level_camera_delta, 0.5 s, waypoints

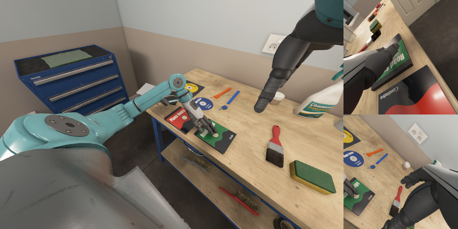R 190 126 190, 0 100 0, 68 0 73, 96, tips 15 -12 123, 21 106 124, 4 106 125. L 100 432 355, 0 100 0, -84 0 54, 30, tips 55 -104 75, 27 -143 97, 5 -154 102. Camera 436, 0 71 71, 100 0 0

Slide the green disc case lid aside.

R500500500 L500513500500500500500t500500501i500500500m500501500
